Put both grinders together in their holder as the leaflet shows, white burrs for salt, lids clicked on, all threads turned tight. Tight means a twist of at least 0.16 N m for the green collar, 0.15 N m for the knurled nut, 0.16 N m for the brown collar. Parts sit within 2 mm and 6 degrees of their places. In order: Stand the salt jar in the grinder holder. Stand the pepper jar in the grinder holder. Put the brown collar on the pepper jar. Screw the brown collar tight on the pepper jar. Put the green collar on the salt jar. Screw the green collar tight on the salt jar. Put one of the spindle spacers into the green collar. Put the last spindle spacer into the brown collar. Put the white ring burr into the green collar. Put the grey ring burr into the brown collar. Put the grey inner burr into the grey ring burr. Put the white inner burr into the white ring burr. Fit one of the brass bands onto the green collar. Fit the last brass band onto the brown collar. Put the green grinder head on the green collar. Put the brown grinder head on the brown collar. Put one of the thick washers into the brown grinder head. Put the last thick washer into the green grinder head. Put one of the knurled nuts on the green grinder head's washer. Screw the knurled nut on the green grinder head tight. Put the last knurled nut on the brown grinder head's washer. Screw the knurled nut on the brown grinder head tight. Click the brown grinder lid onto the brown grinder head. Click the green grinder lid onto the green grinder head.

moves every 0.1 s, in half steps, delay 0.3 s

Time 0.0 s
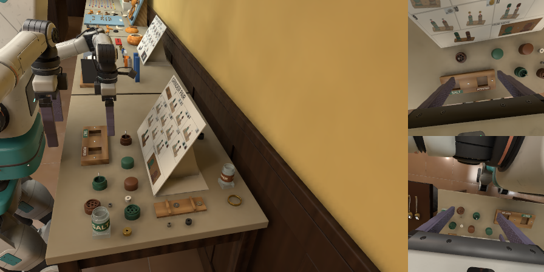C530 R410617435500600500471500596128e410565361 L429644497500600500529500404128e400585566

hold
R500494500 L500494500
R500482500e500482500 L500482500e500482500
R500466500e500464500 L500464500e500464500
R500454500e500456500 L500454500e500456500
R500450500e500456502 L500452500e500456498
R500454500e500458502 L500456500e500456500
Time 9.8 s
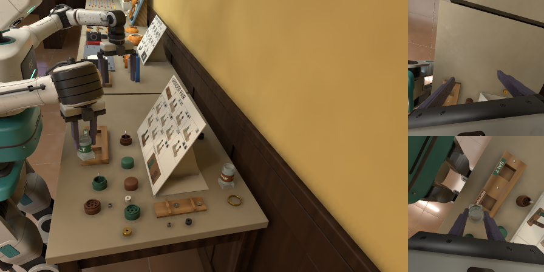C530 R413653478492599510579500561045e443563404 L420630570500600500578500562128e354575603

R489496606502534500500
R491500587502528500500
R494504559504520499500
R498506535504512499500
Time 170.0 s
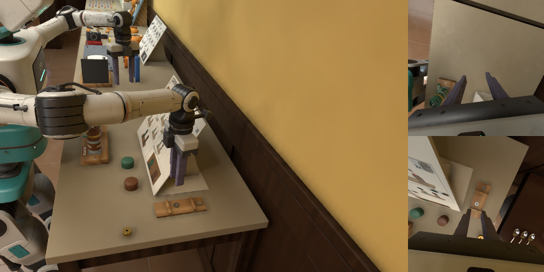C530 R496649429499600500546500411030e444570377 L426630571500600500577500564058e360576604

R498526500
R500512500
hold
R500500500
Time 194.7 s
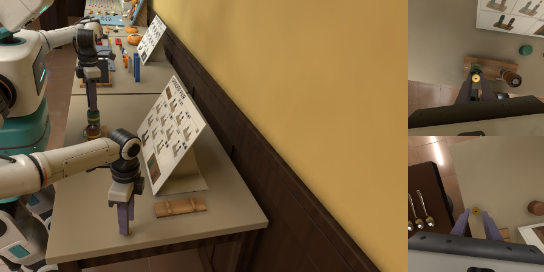C530 R465665399500600500506500600040e414588345 L407639519500600500547500412023e388580592

L500500500500606500500
L500500500500604500500
L500500500500598500500e503510497
L500500500500586500511
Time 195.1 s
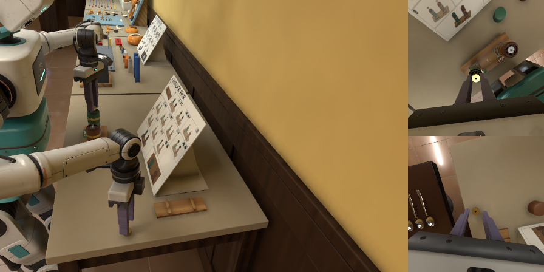C530 R465665399500600500506500600040e414588345 L407639519500600500467500406023e388584592

L498500500500554500500
L500500500500520500500
hold
hold
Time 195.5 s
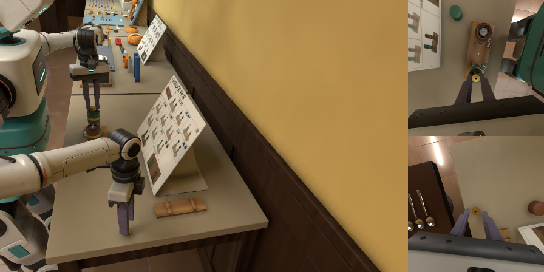C530 R465665399500600500506500600040e414588345 L407639519500600500415500448023e389587591

hold
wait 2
L500500500500460500500
L500500500500420500500
L498500500500400500500e496484501
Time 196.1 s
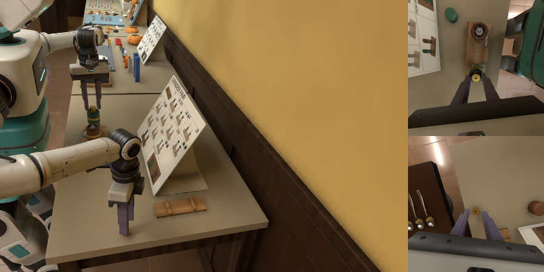C530 R465665399500600500506500600040e414588345 L407640519500600500413500451034e389587591

L500500500500390500500
L500500500500384500500e496480501
L500500500500384500500
L500500500500386500500
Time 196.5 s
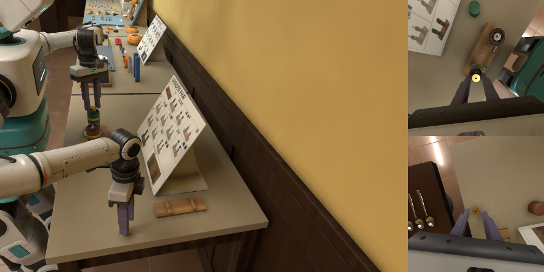C530 R465665399500600500506500600040e414588345 L407640519500600500447500415034e389585591

L500500500498386500500
L500500500498384500500e492480502
L500500500500384500500
L500500500500386500500
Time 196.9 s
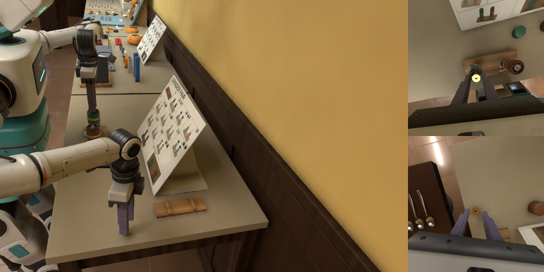C530 R465665399500600500506500600040e414588345 L407640520501600501533500405034e388582591

L500500498498386500500
L500500500498384500500e494484500
L500500500500384500500
L500500500500384500500
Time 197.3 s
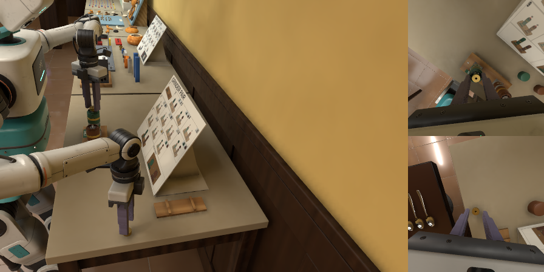C530 R465665399500600500506500600040e414588345 L407640519500600500594500466034e387578592

L500500500500386500500e494480500
L500500500500386500500
L500498500500384500500
L500500500500384500500
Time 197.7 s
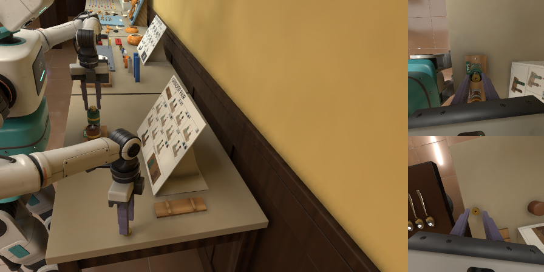C530 R465665399500600500506500600040e414588345 L407640519500600500586500552034e386575592

L500500500500386500500e495480497
L500500500500392500500
L500500500500406500482
L500500500500442500500
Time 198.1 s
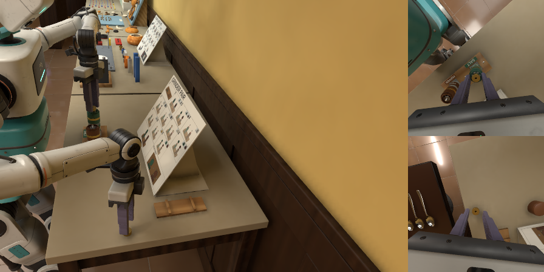C530 R465665399500600500506500600040e414588345 L407640519500600500514500599034e385571591

L500500500500478500500
hold
hold
hold
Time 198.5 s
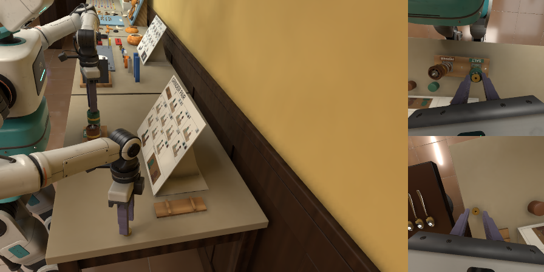C530 R465665399500600500506500600040e414588345 L407640519500600500450500586031e384568591

hold
L500500500500536500504e500500500
L500500500500574500500
L500500500500592500500
L500500500500600500500
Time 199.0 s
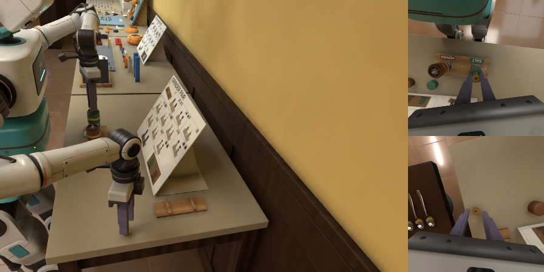C530 R465665399500600500506500600040e414588345 L407640519500600500451500587023e384568591

L500500500500606500500e503512503
L500500500500606500500
L500500500500606500500
L500500500500606500500
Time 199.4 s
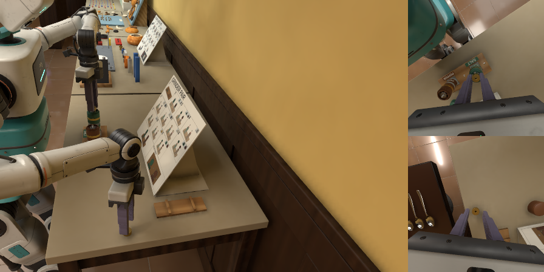C530 R465665399500600500506500600040e414588345 L407640519500600500522500598023e385571591

L500500500500606500500
L500500500500606500500e502512501
L500500500500604500500
L500500498500604500500
